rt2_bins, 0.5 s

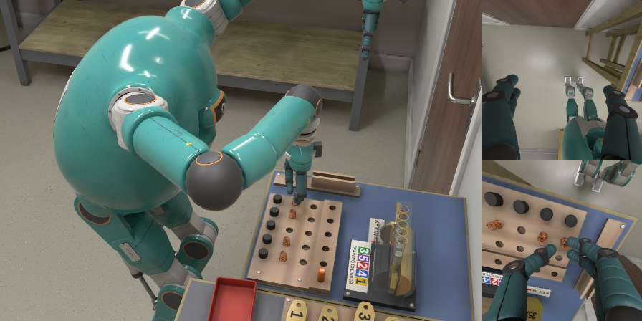R 393 -186 39, 1 -2 -100, -31 95 -2, 15, tips 0 -17 145, 12 15 147, -12 16 147. L 495 223 203, 0 0 -100, 0 -100 0, 126, tips 0 75 145, 12 -74 147, -12 -74 147. Base. Camera 492 -1180 974, -17 74 -65, 98 22 0

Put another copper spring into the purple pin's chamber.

0 128 129 112 128 128 128 239 128 131 127 128 124 128 128 124 128 128 128 128 128 128 128 0 128 128 128 128 128 128 128 128 128 128 128 128
